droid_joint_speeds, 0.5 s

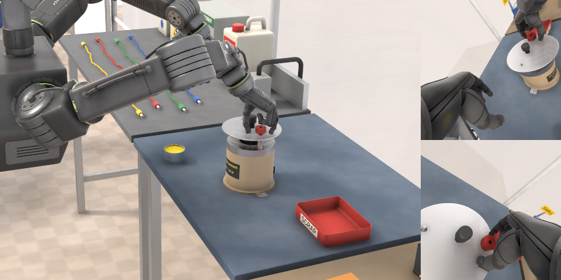R joints 123 31 -123 101 77 -70 93, 580 -151 168, -1 1 -100, 92 -39 -1, 27, tips 13 11 104, 13 66 105, 5 36 62, -8 34 55, -18 33 50. L joints 127 34 -120 100 98 -47 35, 562 79 218, 0 0 -100, -87 49 0, 25, tips 12 -13 104, 13 -66 105, 5 -36 63, -8 -34 55, -18 -33 50. Torso joints 679. Base. Camera -124 -1529 836, 35 84 -41, 93 -37 2

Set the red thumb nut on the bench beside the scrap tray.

[0.21, -0.49, -0.44, -0.34, 0.65, -0.10, 0.59, 0.80, 0.000, 0.007, -0.001, 0.001, -0.014, -0.001, 0.000, 0.000, 0.000, 0.000, 0.000, 0.000, 0.000, 0.000, 0.000, 0.00, 0.00, 0.00, 0.00, 0.00, 0.00, 0.00, 0.69, 0.000, 0.000, 0.000, 0.000, 0.000, 0.000, 0.000, 0.000, 0.000, 0.000, 0.000, 0.000, 0.000, 0.000, 0.000, -0.001, 0.000, 0.000, 0.000]
